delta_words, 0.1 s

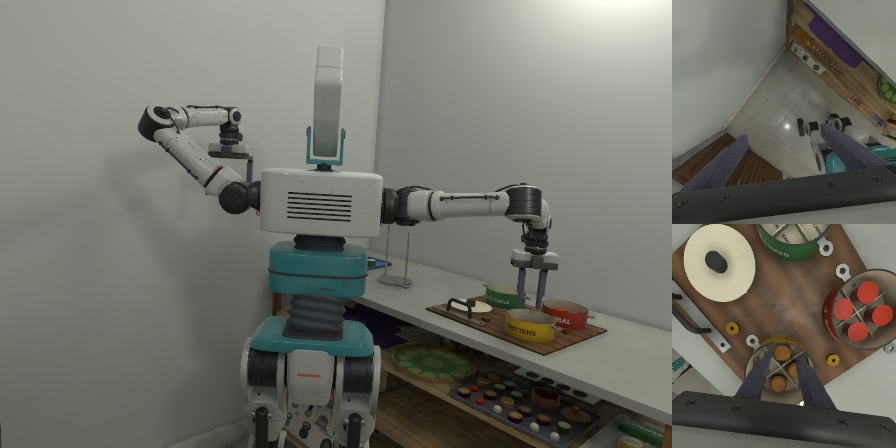R 628 438 1459, 0 100 0, 99 0 -16, 44. L -362 165 1664, 0 100 0, 100 0 -3, 128. Base. Camera 527, 1 15 99, 100 -6 0

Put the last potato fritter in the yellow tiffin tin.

R right 16 up 15 away 17 cw 7 open 3 L down 1 B500500500
